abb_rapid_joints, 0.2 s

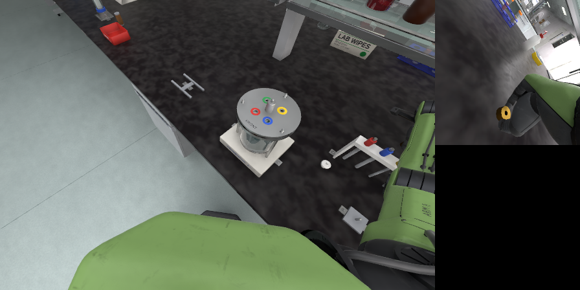R joints 41 45 46 -69 23, 513 -675 867, -26 -19 -94, 58 -82 0, 10, tips 15 29 124, 16 64 125, 7 44 65, -10 41 57. Torso joints 670. Base. Camera 115 8 1407, 48 6 -87, 13 -99 0
MoveAbsJ [41.5,44.6,46.1,-69.3,23.2], vmax, fine, tool0;
g_MoveTo 10.1;
Set_thumb [15.1,28.7,124.1];
Set_index [15.7,64.2,125.0];
Set_middle [6.6,43.6,65.1];
Set_ring [-9.7,41.3,57.1];
Set_torso [669.5];
Set_base [0.0,0.0,0.0];

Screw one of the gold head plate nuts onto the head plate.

MoveAbsJ [42.0,44.8,46.9,-70.8,23.1], vmax, fine, tool0;
g_MoveTo 0.0;
Set_thumb [16.0,40.6,120.2];
Set_index [17.3,52.6,121.4];
Set_middle [6.6,43.6,63.0];
Set_ring [-9.7,41.1,57.1];
Set_base [-0.1,0.0,0.0];
